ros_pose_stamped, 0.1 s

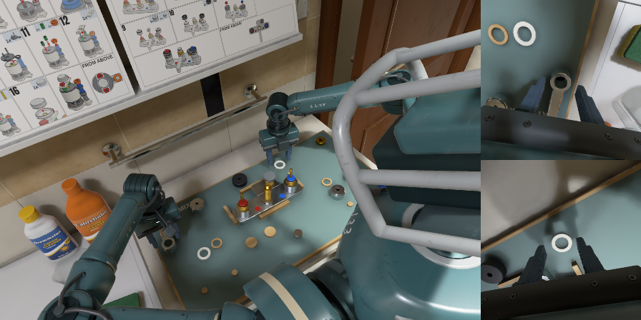R 563 -113 879, 0 0 -100, -25 -97 0, 50. L 479 304 904, 0 0 -100, 7 100 0, 50. Base. Camera -57 310 1661, 63 -29 -72, -50 -86 -9
right_pose: {position: {x: 0.5626, y: -0.1128, z: 0.8794}, orientation: {x: -0.992, y: 0.124, z: -0.002, w: 0.001}}
right_gripper: {position: 0.0497}
left_pose: {position: {x: 0.4787, y: 0.3042, z: 0.9044}, orientation: {x: 0.033, y: 0.999, z: 0.001, w: 0.001}}
left_gripper: {position: 0.0497}
base: {forward: 0.0000, left: 0.0000, turn_left: 0.000}

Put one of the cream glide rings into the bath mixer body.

right_pose: {position: {x: 0.5617, y: -0.1133, z: 0.8694}, orientation: {x: -0.992, y: 0.124, z: -0.002, w: 0.001}}
left_pose: {position: {x: 0.4787, y: 0.3043, z: 0.9044}, orientation: {x: 0.033, y: 0.999, z: 0.001, w: 0.001}}
base: {forward: 0.0001, left: 0.0001, turn_left: 0.000}
